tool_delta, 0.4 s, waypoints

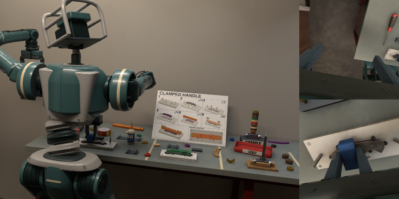R -283 537 1501, 0 100 1, 98 0 -18, 30. L -658 232 1696, 0 100 0, 98 0 -21, 110. Base. Camera 1388, 1 21 98, 100 -5 0

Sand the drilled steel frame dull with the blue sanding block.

R499486503499500500491 L500499501500500500500
